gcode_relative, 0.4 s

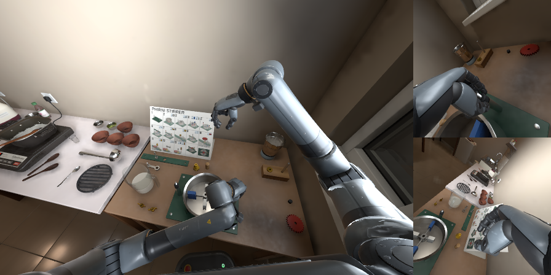R 529 -99 404, 0 0 -100, 43 90 0, 19, tips 17 29 124, 25 65 125, 6 65 125, -13 40 67. L 356 -153 126, -1 -4 -100, -64 76 -2, 18, tips 16 -30 124, 25 -64 125, 6 -66 125, -14 -43 56. Base. Head -4 46. Camera 131 -6 752, 69 -5 -72, -7 -100 0

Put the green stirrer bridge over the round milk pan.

T2 G91 G1 X0.0 Y0.0 Z0.0 A0.0 B0.0 C0.0 S28.3
T2 M100 (thumb) 0.0 4.8 -0.1
T2 M100 (index) 1.0 -3.6 0.1
T2 M100 (middle) 0.0 -1.3 0.1
T2 M100 (ring) 0.0 2.0 7.0
